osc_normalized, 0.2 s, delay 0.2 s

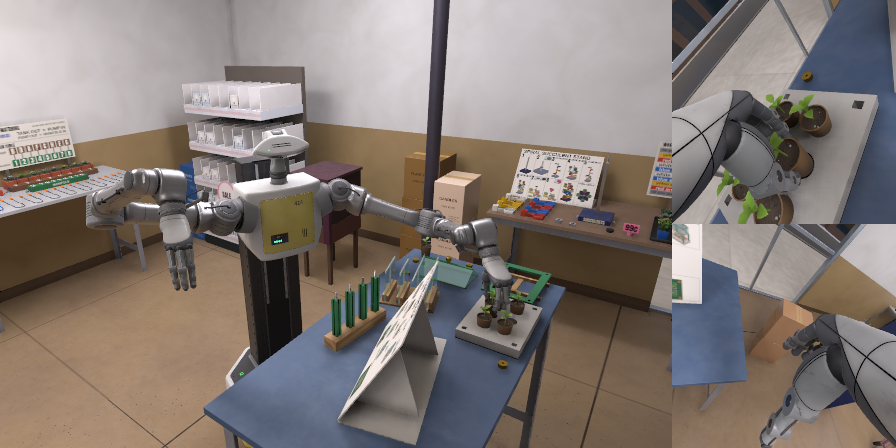R 521 -455 323, 0 0 -100, 98 -20 0, 104, tips 9 -10 133, 25 112 135, 6 113 135, -11 113 131. L 763 407 76, 0 1 -100, -97 23 0, 36, tips 14 -23 134, 26 -75 135, 7 -74 135, -11 -47 60. Base. Camera 1591 -632 851, -81 46 -37, 50 86 -2

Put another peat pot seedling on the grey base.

[0.000, 0.000, 0.000, 0.000, 0.000, 0.000, -1.00, 0.000, 0.000, 0.000, 0.000, 0.000, 0.000, 0.000, 0.000, 0.000, 0.000, 0.000, 0.000, 0.000, -0.002, -0.023, -0.004, 0.007, 0.000, 0.60, 0.000, 0.000, 0.000, 0.000, 0.000, 0.000, 0.000, 0.000, 0.000, 0.000, 0.000, 0.000, 0.000, 0.000, 0.000]
